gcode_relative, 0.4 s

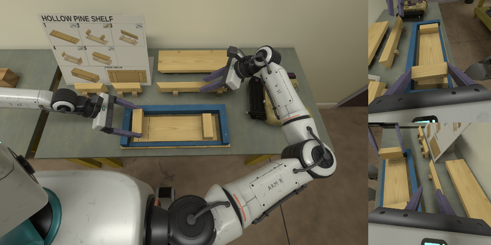R 530 -331 158, 22 60 -77, 94 -35 0, 45. L 390 -56 99, 4 -70 -71, -100 -6 1, 109. Base. Camera 99 -227 738, 41 -2 -91, -3 -100 1

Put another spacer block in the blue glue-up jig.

T2 G91 G1 X-4.1 Y-11.0 Z0.1 A0.2 B0.0 C-3.0 S98.0
